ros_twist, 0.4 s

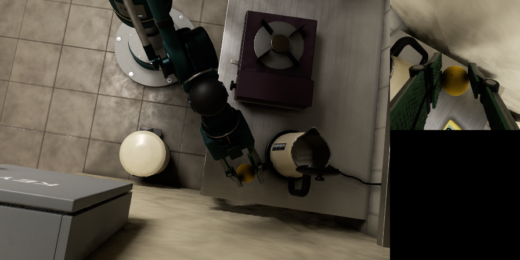R 753 512 252, 51 47 -73, 54 -83 -16, 47. Camera 751 362 1136, -11 -1 -99, -15 99 0

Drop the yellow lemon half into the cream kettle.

twist: {linear: {x: -0.160, y: 0.154, z: 0.081}, angular: {x: 0.00, y: 0.01, z: 0.05}}
gripper: {position: 0.041}
